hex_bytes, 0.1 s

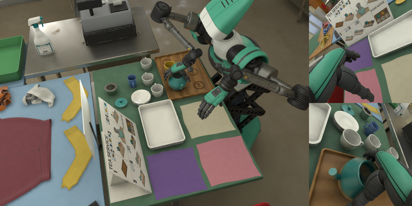R 45 1224 1308, 1 100 1, -98 1 18, 96, tips 15 -24 116, 21 118 117, 4 118 118, -12 118 114, -27 113 96. L 184 1069 934, 0 100 -1, 90 0 43, 96, tips 15 12 123, 21 -106 124, 4 -106 125, -13 -107 122, -28 -104 102. Base. Camera 1282, -5 73 68, 100 7 0

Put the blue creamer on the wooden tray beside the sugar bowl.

8018007CF800800800000800800800800800800800800800800800800800800800800800800800800800000800800800800800800800800800800800800800800800800800800
